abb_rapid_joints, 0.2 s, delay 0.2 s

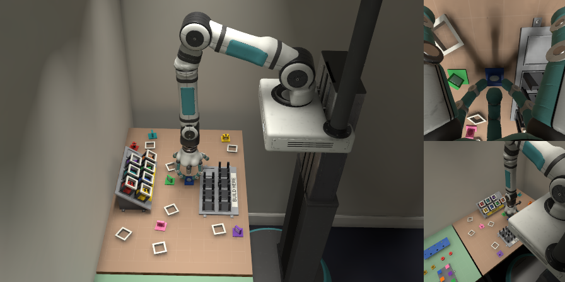R joints 5 65 117 -5 -3 -123, 424 -28 885, 2 0 -100, -56 83 -1, 91, tips 0 -119 127, 111 -36 129, 13 16 148, 12 -17 93, -20 -7 147. Torso joints 961. Base. Camera 361 1300 2219, -1 -76 -65, -100 0 3
MoveAbsJ [4.7,64.8,117.4,-5.1,-3.3,-123.4], vmax, fine, tool0;
g_MoveTo 90.6;
Set_thumb [0.0,-118.5,127.5];
Set_index [111.3,-36.1,129.5];
Set_middle [12.7,16.3,147.9];
Set_ring [12.1,-16.7,92.8];
Set_little [-19.7,-7.3,147.5];
Set_torso [960.6];
Set_base [0.0,0.0,0.0];

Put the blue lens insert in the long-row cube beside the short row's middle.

MoveAbsJ [3.7,58.7,123.5,-4.6,-3.3,-122.9], vmax, fine, tool0;
g_MoveTo 75.6;
Set_thumb [0.0,-118.9,127.4];
Set_index [111.3,-36.0,129.4];
Set_middle [3.2,8.3,141.8];
Set_ring [12.0,-16.7,92.8];
Set_little [-10.1,-0.8,142.5];
